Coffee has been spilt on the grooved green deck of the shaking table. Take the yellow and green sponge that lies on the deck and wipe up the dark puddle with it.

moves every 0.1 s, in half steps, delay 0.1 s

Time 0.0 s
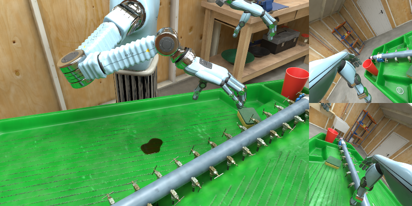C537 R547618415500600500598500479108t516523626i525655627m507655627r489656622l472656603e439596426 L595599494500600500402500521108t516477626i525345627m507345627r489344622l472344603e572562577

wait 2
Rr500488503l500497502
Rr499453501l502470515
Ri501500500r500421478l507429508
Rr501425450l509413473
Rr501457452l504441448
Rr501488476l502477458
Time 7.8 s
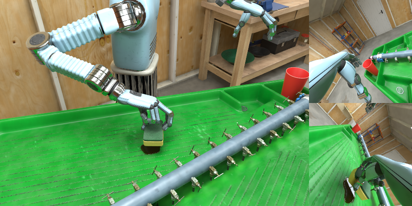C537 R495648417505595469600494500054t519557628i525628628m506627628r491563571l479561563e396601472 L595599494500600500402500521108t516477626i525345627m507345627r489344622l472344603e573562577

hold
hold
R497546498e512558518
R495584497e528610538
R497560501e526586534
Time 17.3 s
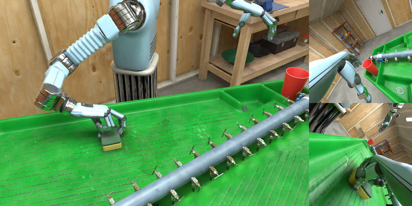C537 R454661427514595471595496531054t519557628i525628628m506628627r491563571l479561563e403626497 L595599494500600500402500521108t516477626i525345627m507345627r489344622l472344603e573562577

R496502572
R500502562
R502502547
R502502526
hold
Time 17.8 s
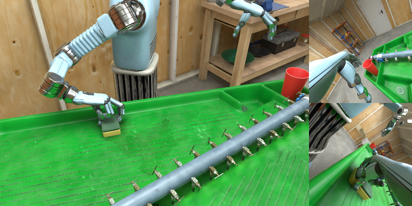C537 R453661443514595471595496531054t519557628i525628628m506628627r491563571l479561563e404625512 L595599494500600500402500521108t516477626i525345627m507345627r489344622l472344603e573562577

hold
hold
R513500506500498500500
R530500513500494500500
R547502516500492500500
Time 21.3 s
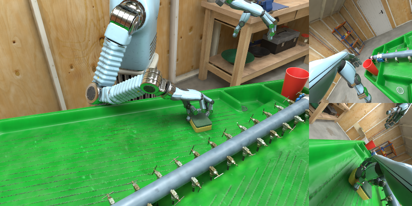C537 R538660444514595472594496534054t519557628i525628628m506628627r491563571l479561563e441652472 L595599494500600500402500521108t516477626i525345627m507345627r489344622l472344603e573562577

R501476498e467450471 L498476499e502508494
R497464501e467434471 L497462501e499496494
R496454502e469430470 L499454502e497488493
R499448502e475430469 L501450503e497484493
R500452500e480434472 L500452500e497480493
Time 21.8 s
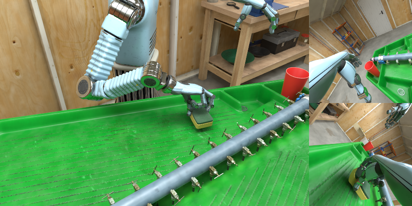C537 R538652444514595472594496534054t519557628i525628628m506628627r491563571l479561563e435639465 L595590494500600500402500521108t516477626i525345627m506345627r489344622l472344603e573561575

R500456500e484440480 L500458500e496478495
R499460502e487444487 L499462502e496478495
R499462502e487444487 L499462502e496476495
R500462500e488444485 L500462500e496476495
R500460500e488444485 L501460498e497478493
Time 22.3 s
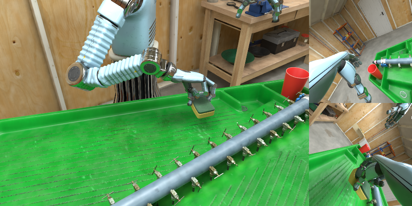C537 R538640444514595472594496534054t519557628i525628628m506628627r491563571l479561563e430622459 L595578494500600500402500521108t516477626i525345627m507345627r489344622l472344603e572555574

R500458500e488442485 L500460500e497478493
R499460502e489440483 L499460502e497478493
R499462502e489440483 L499462502e497482493
R500466500e489440483 L500466500e496488492
R500474500e488440485 L500476500e496494492
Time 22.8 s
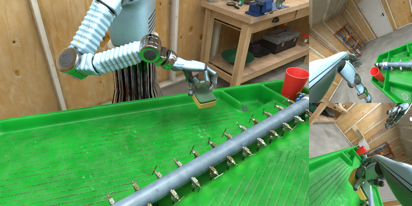C537 R538628444514595472594496534054t519557628i525628628m506628627r491563571l479561563e427605454 L595567494500600500402500521108t516477626i525345627m507345627r489344622l472344603e571549572

R500486500e488452485 L502488501e496506492
Re492474490 Le497512493
hold
hold
R502498501
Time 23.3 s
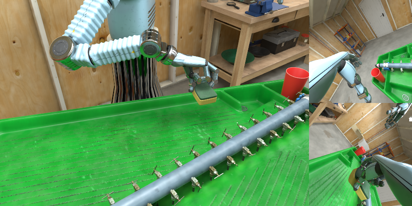C537 R538625444514595472594496534054t519557628i525628628m506628627r491563571l479561563e425595451 L595564494500600500402500521108t516477626i525345627m507345627r489344622l472344603e570550570

R511506502500502500500 L499498502
R522520503500504500500
R543538504500508500500
R560552506500510500500
R569558508499510497500
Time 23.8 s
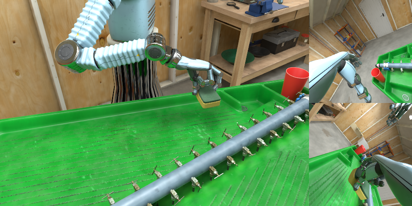C537 R545632444513595472596496529054t519557628i525628628m506628627r491563571l479561563e434603453 L595564494500600500402500521108t516477626i525345627m507345627r489344622l472344603e570550570

R571560509499512497500
R571562509498512499500
R571562509498512499500
R572558504e569540534
R568552499501504498500
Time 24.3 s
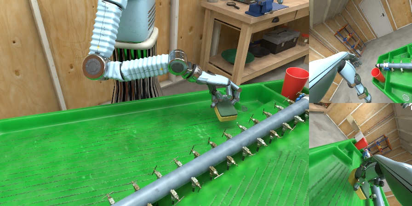C537 R563647446510595471598495520054t519557628i525628628m506628627r491563571l479561563e449614460 L595564494500600500402500521108t516477626i525345627m507345627r489344622l472344603e570550570

R557540497
R545530497498500499500
R531518497
R518510498
hold
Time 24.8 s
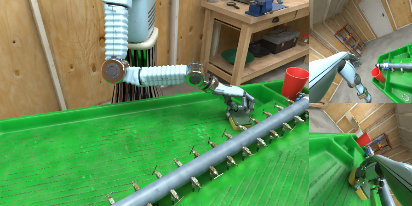C537 R578658445510595471598495518054t519557628i525628628m506628627r491563571l479561563e464619462 L595564494500600500402500521108t516477626i525345627m507345627r489344622l472344603e570550570

R502500501
hold
hold
Rt497489500i500503500m500504500
Rt497474498i500517500m501518500
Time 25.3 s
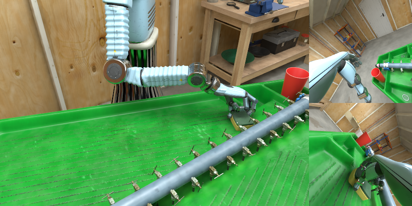C537 R579658445510595471598495518054t519557628i525628628m506628627r491563571l479561563e464619462 L595564494500600500402500521108t516477626i525345627m507345627r489344622l472344603e570550570

Rt497471497i500520499m501520499
Rt499481497m500512499
Rt500497499i500502499m500501499
Rt501505501i500497500m500497500
Ri500496500
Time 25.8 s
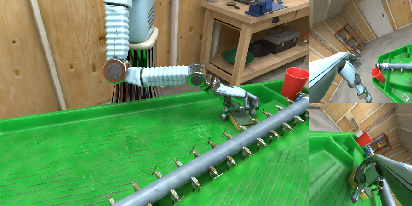C537 R579658445511595471598495518098t516531626i525646627m507645627r491563571l479561563e464619462 L595564494500600500402500521108t516477626i525345627m507345627r489344622l472344603e570550570

Rt500503499
hold
hold
R499498502
R498488503t500500499
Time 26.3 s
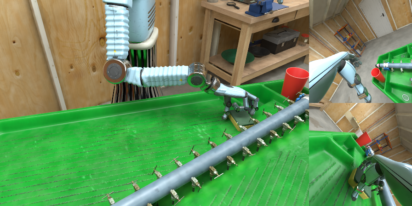C537 R579658445510595471598495518092t516535627i525643627m507643627r491563571l479561563e464619462 L595564494500600500402500521108t516477626i525345627m507345627r489344622l472344603e570550570

R497474508
R496454514
R492438519t500499500
R487428520
R485424516
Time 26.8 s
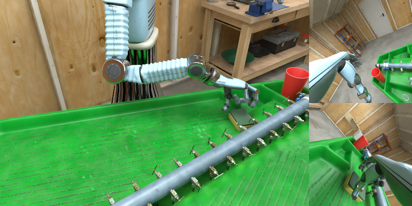C537 R578649448511595470598495518091t516536627i525643627m507643627r491563571l479561563e463618462 L595564494500600500402500521108t516477626i525345627m507345627r489344622l472344603e570550570

R482428512
R483434511e505494489
R487452506
R492472504
R497486501
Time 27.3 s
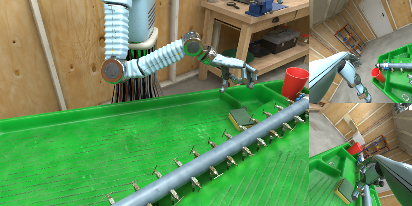C537 R573630451511595470598495518092t516535627i525643627m507643627r491563571l479561563e463617458 L595564494500600500402500521108t516477626i525345627m507345627r489344622l472344603e570550570

hold
hold
hold
hold
hold
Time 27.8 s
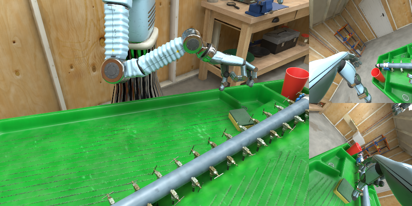C537 R573629451511595471598495518092t516535627i525643627m507643627r491563571l479561563e464616458 L595564494500600500402500521108t516477626i525345627m507345627r489344622l472344603e570550570

hold
hold
hold
hold
hold
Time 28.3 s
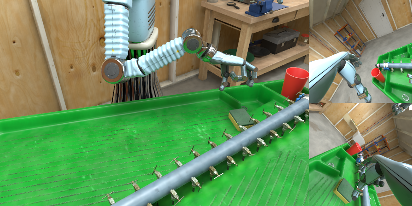C537 R573629451511595471598495518092t516535627i525643627m507643627r491563571l479561563e464616458 L595564494500600500402500521108t516477626i525345627m507345627r489344622l472344603e570550570

hold
hold
hold
hold
hold
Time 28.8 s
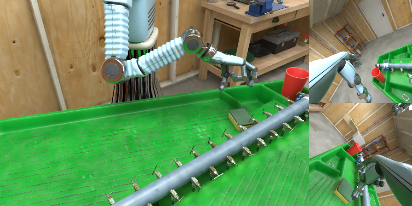C537 R573629451511595471598495518092t516535627i525643627m507643627r491563571l479561563e464616458 L595564494500600500402500521108t516477626i525345627m507345627r489344622l472344603e570550570

done
